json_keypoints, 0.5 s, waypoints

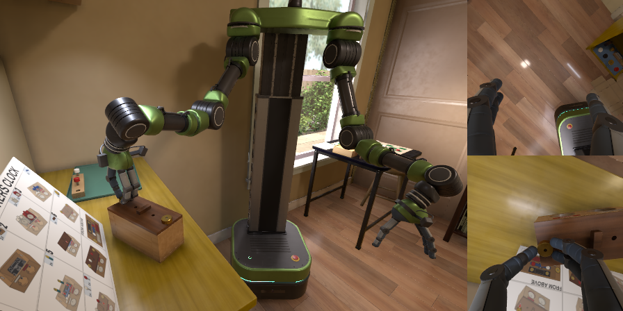R 613 -564 932, 0 1 -100, 54 84 1, 20, tips 0 -20 145, 12 16 147, -12 18 146. L 613 282 766, 22 -6 -97, -25 -97 0, 126, tips 0 75 145, 12 -74 147, -12 -74 147. Base. Camera 1159 -273 1258, -94 2 -34, 1 100 3
{"right": {"points": [612.4, -564.9, 1052.1, 602.0, -581.0, 932.0, 623.9, -547.3, 932.3], "thumb": [0.0, -20.4, 144.8], "index": [11.5, 16.3, 146.9], "middle": [-11.5, 17.6, 146.2]}, "left": {"points": [586.1, 288.4, 883.2, 594.8, 210.8, 766.5, 631.1, 352.3, 766.4], "thumb": [0.0, 75.2, 145.4], "index": [11.5, -74.1, 146.5], "middle": [-11.5, -74.1, 146.5]}, "base": [0.0, 0.0, 0.000]}

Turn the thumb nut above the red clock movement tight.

{"right": {"points": [612.6, -563.9, 1062.3, 624.6, -581.2, 942.3, 600.8, -546.8, 942.2], "thumb": [0.0, -19.9, 144.5], "index": [11.5, 20.0, 146.7], "middle": [-11.5, 18.6, 146.1]}, "left": {"points": [585.7, 288.2, 883.5, 594.6, 210.5, 766.9, 630.9, 352.0, 766.8]}, "base": [-0.1, 0.1, 0.001]}
